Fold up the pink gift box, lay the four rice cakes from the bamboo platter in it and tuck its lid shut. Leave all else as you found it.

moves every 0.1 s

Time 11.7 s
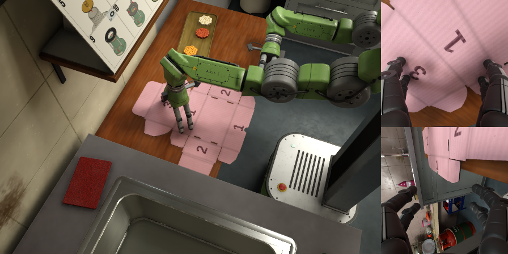C558 R567738444474541413511591539095t518445647i518556647m482556647r482444647e656702475 L489747417498600499547500412126t518576646i518424646m482425646r482574646e564679397

L511509500501495498500
R500501500499500500500 Lt502495502i500504502m500501501
hold
R500500500500500500500 Lt502495502i500505502
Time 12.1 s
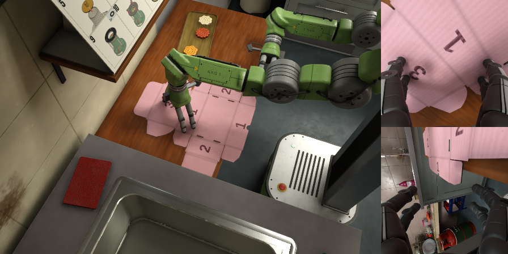C558 R567738444474540412511592539095t518445647i518556647m482556647r482444647e655702475 L490747417499600500549500413126t518575646i518424646m482425646r482574647e565679397

R500500498
R498509489499502501500 Lm500502501
R496518478497504501500 L505508499t501494502i500505502
R492518470497503501500 L505507499i500506502
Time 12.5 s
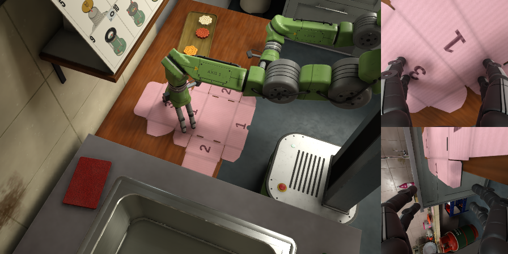C558 R565743437471538412512593536095t518445647i518556647m482556647r482444647e657703474 L490747417499600500549500413126t519575646i518424646m482425647r482574647e565680397

R489514466497502501500
R488509464497501501500
R489505465497500501500 Li500506502m500503501
R492494474495497502500 Lt501494502i500507502
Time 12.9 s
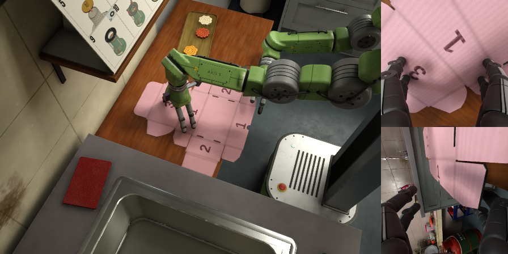C558 R560746423471534410511594532095t518445647i518556647m482556647r482444647e654705474 L490747417499600500549500413126t519574646i518425646m482425646r482574647e565680397

R495483484492495504500
R497474495491493506500
R499469502492492507500
R498464505494493508500 Lm500503501
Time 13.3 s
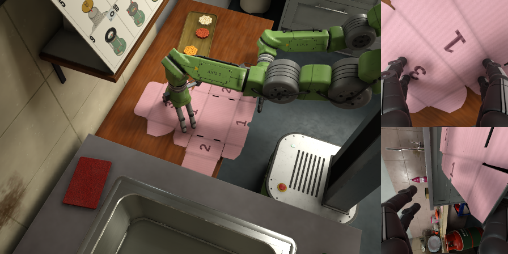C558 R560735421477521405500598521095t518445647i518556647m482556647r482444647e649704474 L490747417499600500549500413126t519574646i518426646m482426646r482574647e565680397

R496461505496494508500i500499500 Lt500494502
R493459504499497509500
R489460504502500509500
R484460506503502510500
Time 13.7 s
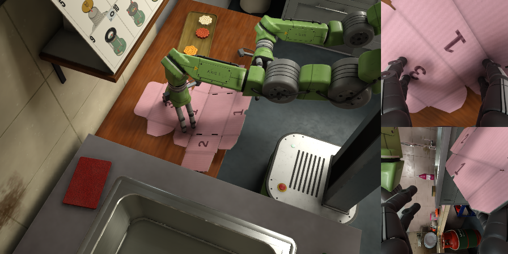C558 R556718423478518404487597521097t518445647i518558646m482556647r482444647e647702475 L490747417499600500549500413126t518574647i518426646m482426646r482574647e565679397

R478461507502502511500i500497501
R473466509502502511500i500496501 Lm500503501
R468471511503502511500
R463478512504502511500i500496500
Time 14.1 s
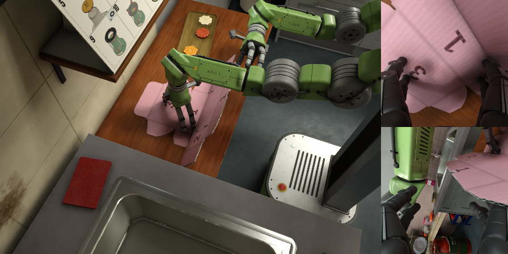C558 R543704428472517405472593525095t518445647i518556647m482556647r482444647e639699476 L490747417499600500549500413126t518573647i518427646m482426646r482574647e565679397

R461483513504502511500i500496500 Li500504502r500499500
R466489512503502509500 Lt501496502
R475493509502501506500
R487498504501501503500
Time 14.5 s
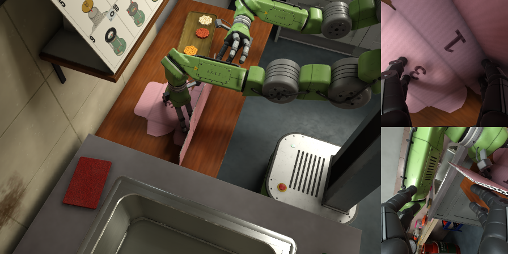C558 R530700432469517406463588528092t518445647i518553647m482556647r482444647e626695478 L490747417499600500549500413126t518573647i518427647m482426646r482574646e565679397

R498500500i500500501
R515504495499500497500i500501500
R529507490498499493500i500502500 Lt502497501
R537512487497498491500i500502500 Lr500499501
